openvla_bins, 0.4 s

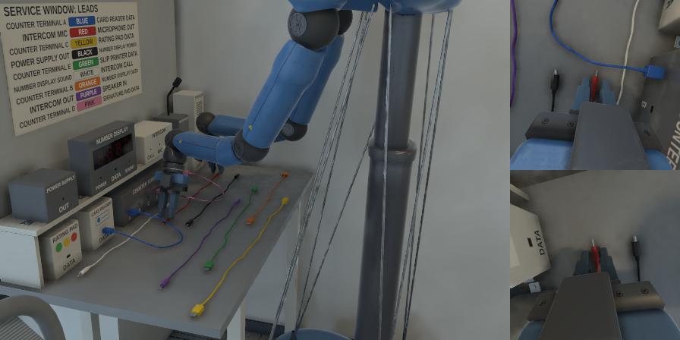R -142 -4 1961, 12 73 67, 95 10 -29, 22. L -267 132 1558, -13 99 -10, -96 -10 27, 22. Base. Camera 655, 1 -95 -32

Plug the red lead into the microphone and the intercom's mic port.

128 136 130 128 127 127 59 128 136 130 129 128 128 59 128 128 128
